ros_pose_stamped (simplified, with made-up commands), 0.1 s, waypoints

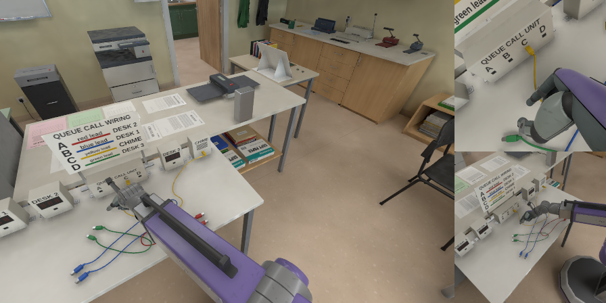R 700 200 88, 33 74 -59, 57 -65 -50, 9, tips 15 28 122, 15 67 123, 7 37 87, -8 31 78, -18 32 70. Base. Camera 23 121 828, 60 -45 -66, -60 -80 0
pose: {position: {x: 0.7002, y: 0.1998, z: 0.0883}, orientation: {x: -0.864, y: -0.214, z: -0.279, w: 0.360}}
gripper: {position: 0.0086}
thumb: {thumb_x: 0.0147, thumb_y: 0.0283, thumb_z: 0.1220}
index: {index_x: 0.0153, index_y: 0.0673, index_z: 0.1229}
middle: {middle_x: 0.0066, middle_y: 0.0365, middle_z: 0.0869}
ring: {ring_x: -0.0082, ring_y: 0.0312, ring_z: 0.0777}
little: {little_x: -0.0184, little_y: 0.0323, little_z: 0.0701}
base: {forward: 0.0000, left: 0.0000, turn_left: 0.000}

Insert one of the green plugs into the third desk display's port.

pose: {position: {x: 0.6782, y: 0.2288, z: 0.0733}, orientation: {x: -0.861, y: -0.334, z: -0.276, w: 0.267}}
gripper: {position: 0.0098}
thumb: {thumb_x: 0.0141, thumb_y: 0.0290, thumb_z: 0.1212}
index: {index_x: 0.0152, index_y: 0.0672, index_z: 0.1231}
middle: {middle_x: 0.0066, middle_y: 0.0366, middle_z: 0.0871}
ring: {ring_x: -0.0082, ring_y: 0.0315, ring_z: 0.0767}
little: {little_x: -0.0182, little_y: 0.0323, little_z: 0.0704}
base: {forward: 0.0002, left: -0.0003, turn_left: 0.000}
